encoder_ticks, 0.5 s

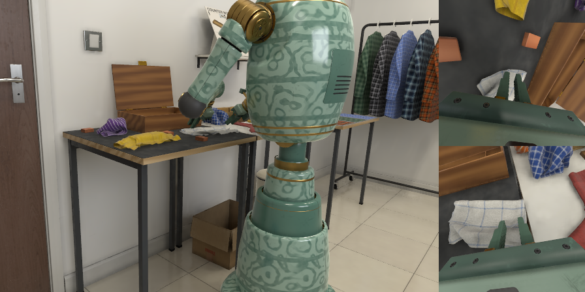R joints 27 39 -70 123 12 -93 -75, 419 -146 851, 76 0 -65, 0 -100 -1, 26. L joints 33 18 -60 107 35 -105 4, 468 63 852, 59 -1 -81, 81 -1 59, 12. Torso joints 359. Base. Camera -597 1108 1094, 64 -74 -22, -75 -66 4
2351,2493,1257,3447,2189,990,1196,26,2424,2258,1365,3271,2441,857,2092,12,359,0,0,2048

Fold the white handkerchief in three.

2354,2489,1272,3454,2236,966,1186,28,2439,2259,1363,3277,2488,832,2047,24,359,0,0,2048
